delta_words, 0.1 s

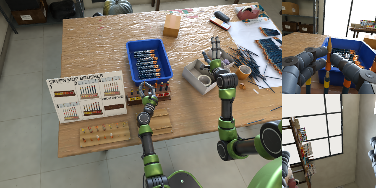R 393 752 763, -17 -26 95, 4 -97 -25, 126, tips 0 -75 146, 12 74 147, -12 74 147. L 54 974 658, -26 0 96, 96 1 26, 3, tips 0 10 145, 12 -10 146, -12 -11 147. Base. Camera 1912, 3 85 52, 100 -3 0

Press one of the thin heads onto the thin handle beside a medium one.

R right 0 tipaway 0t500500500i500500500m500500500 L down 8 away 1 tipleft 1 close 3t500494498i500504498m500507497 B500500500
